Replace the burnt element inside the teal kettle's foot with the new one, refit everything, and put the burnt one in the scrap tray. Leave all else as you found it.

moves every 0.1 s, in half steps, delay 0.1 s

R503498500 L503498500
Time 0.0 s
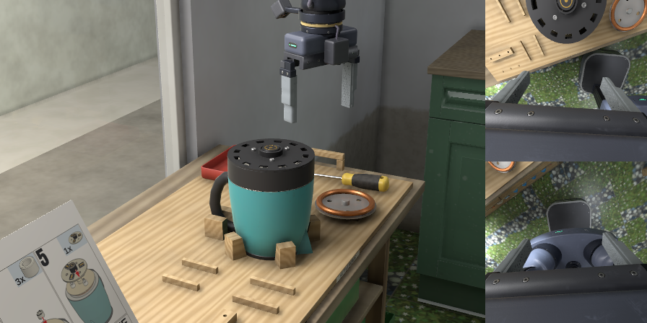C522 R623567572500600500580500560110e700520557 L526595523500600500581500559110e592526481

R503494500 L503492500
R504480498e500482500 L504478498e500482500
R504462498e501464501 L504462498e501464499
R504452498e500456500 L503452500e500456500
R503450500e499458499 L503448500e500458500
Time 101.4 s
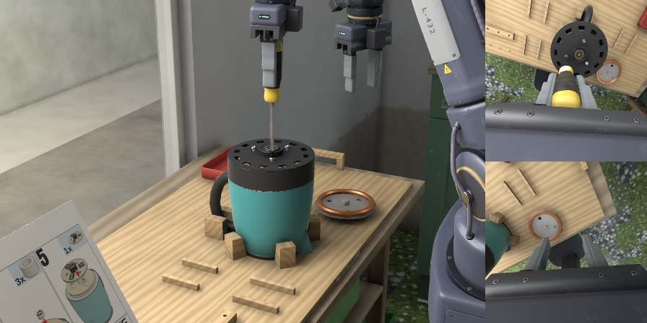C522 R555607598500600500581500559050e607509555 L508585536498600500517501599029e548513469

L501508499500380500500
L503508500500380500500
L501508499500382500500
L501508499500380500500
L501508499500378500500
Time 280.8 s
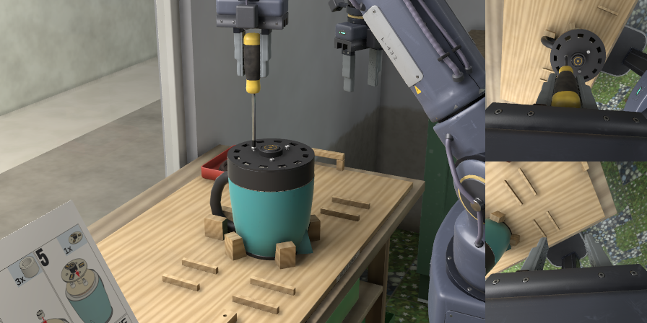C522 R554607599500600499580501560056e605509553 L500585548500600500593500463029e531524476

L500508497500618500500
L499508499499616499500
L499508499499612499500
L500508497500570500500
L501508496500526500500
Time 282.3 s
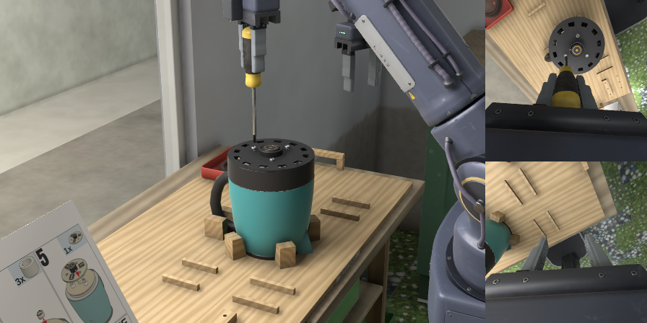C522 R554606598500600500580501560056e605509553 L500583548501600500555500416029e529526475

L503498497500386500500
L503500497500384500500
L503500497500382500500
L504500498500382500500
L504500498500382500500
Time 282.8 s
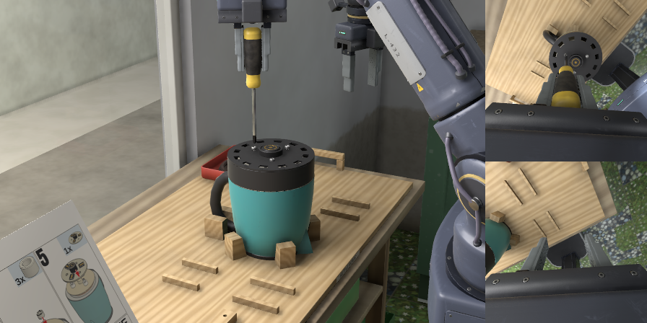C522 R554607599500600499580501560056e605509553 L501583548500600501598500520029e535522477

L501500499500382500500
L501498499500382500500
L503500500500382500500
L503500500500382500500
L501500499500384500500
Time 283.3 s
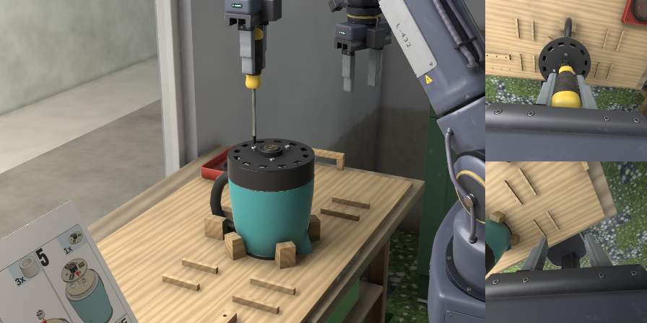C522 R554607599500600499580501560056e605509553 L501583548500600500536500593029e540521480

L500500497500384500500
L500500500500382500500
L500498500500382500500
L501500499499382501500
L500500497499384501500
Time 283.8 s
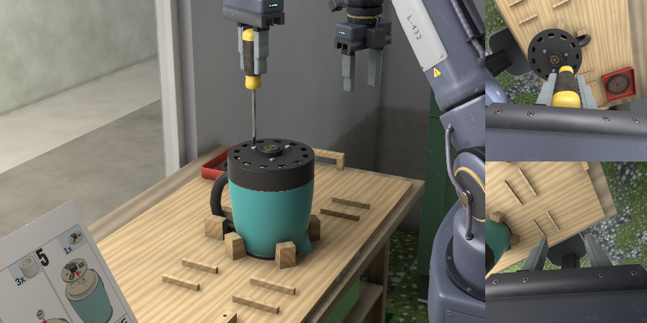C522 R554607599500600499580501560056e605509553 L501584549500600500434500575029e545521484

L500500497501382501500
L500500497501392501500
L500508497500432500500
L500516497500484500500
L503514497500546500500
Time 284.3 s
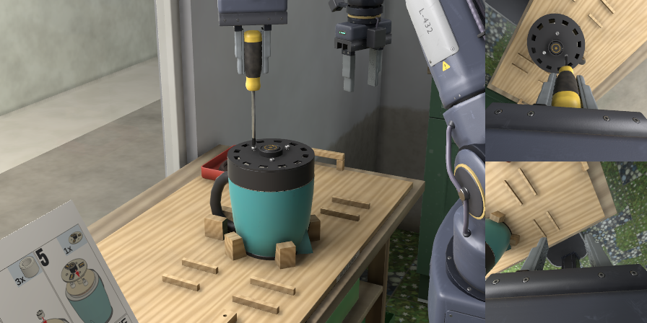C522 R554607599500600499580501560056e605509553 L500585549500600499400500490029e550521488

L503508497500594500500
L503508497500614500500
L501508496499616499500
L501508496500620500500
L501508496500622500500
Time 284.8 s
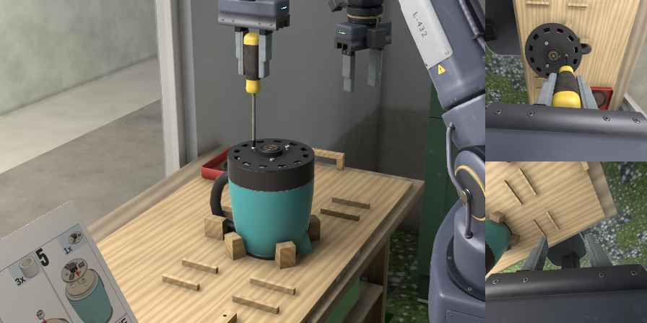C522 R554607598500600499580501560056e605509553 L501585549499600499421500561029e546521485

L501508496499620499500
L501508496499620499500
L501510496500622500500
L501510496500620500500
L501510496499620499500
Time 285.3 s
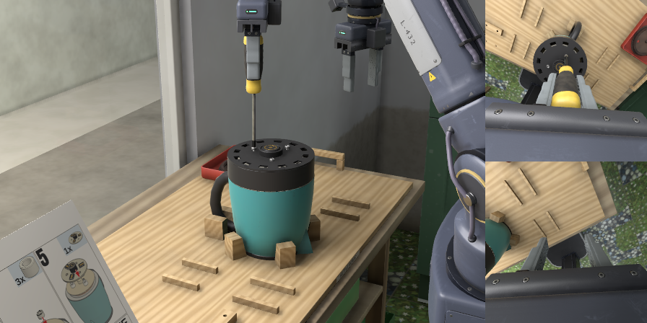C522 R554607599500600499580501560056e605509553 L501586548499600500519500598029e541521480

L500510497499622499500
L500510497499622499500
L500510497499618499500
L500510497500620500500
L500510497500622500500
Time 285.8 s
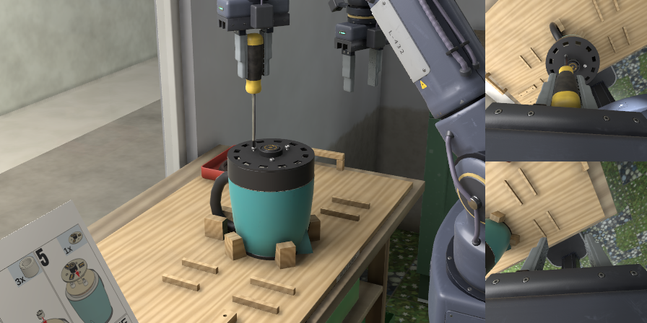C522 R554607598500600499580501560056e605509553 L501586548499600500596501529029e535523477

L500510497500622500500
L500510497499620499500
L500510497499620499500
L500510497499622499500
L500510497499622499500
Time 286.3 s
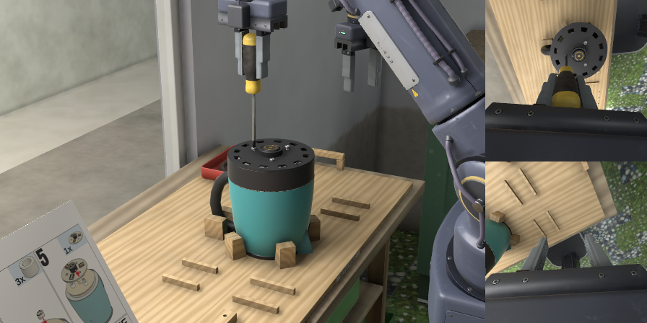C522 R554607599500600499580501560056e605509553 L500586548500600500570500428029e529525475

L501510499499612499500
L501510499500572500500
hold
hold
hold
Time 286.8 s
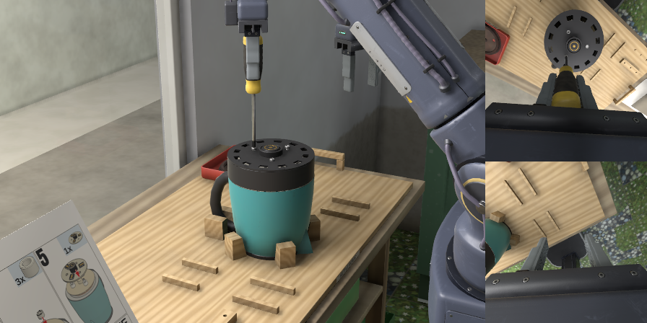C522 R554606598500600500580501560056e605509553 L500586548500600500502500400029e526528474

L500492497499502499500
L500476497499494499500
L501476496500452500500
L504490496501408501500
L504498496500390500500
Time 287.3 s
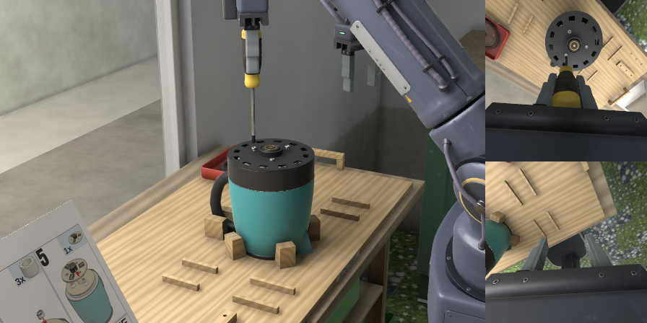C522 R554606599500600499580501560056e605509553 L500583548500600500525500403029e528526475

L503500497500384500500e510494504
L501500499500382500500
L503500497500384500500
L503500497500382500500
L503500497500384500500
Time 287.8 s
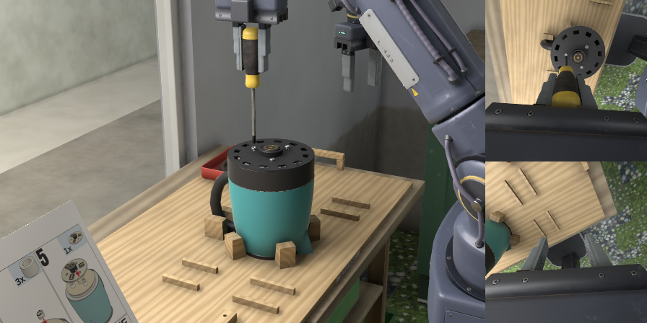C522 R554606599500600499580501560056e605509553 L500583548500600500597500477029e532524476

L503500497500384500500
L503500500500384500500
L503500500500382500500
L503500500500382500500
L503500497500380500500
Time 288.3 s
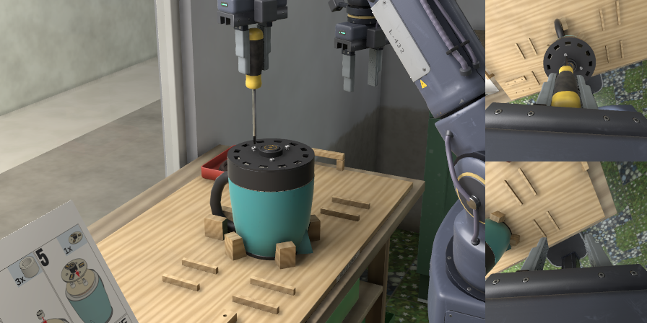C522 R554607599500600499580501560056e605509553 L501583548500600500573500568029e536522478

L501498499500384500500
L501498499501384501500
L500500500501382501500
L501500499500384500500
L501500499500384500500
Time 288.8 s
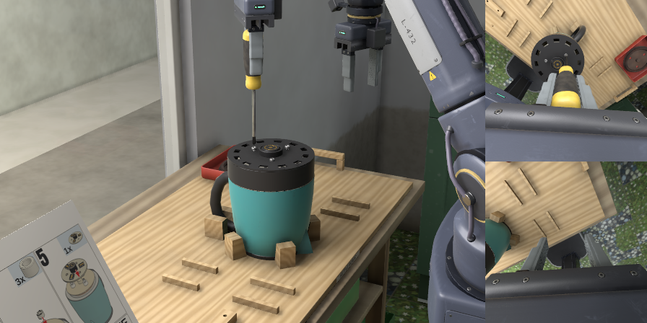C522 R554607599500600499580501560056e605509553 L501584549500600500472500596029e542521481

L501500499500382500500
L500500497500380500500
L499500499500384500500
L500500497500394500500
L500508497500432500500
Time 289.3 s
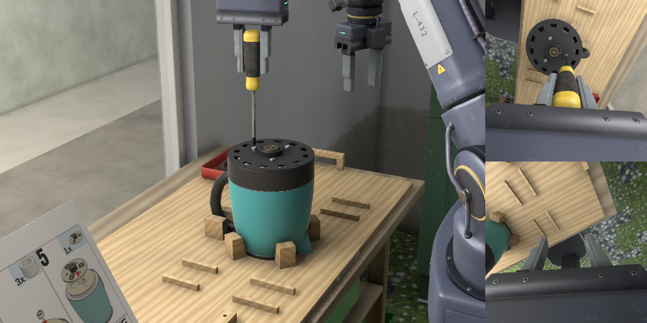C522 R554607599500600499580501560056e605509553 L500584549500600500400500510029e548521487

L501516496500482500500
L503514497500544500500
L503508497500592500500
L501508499500616500500
L501508499500620500500
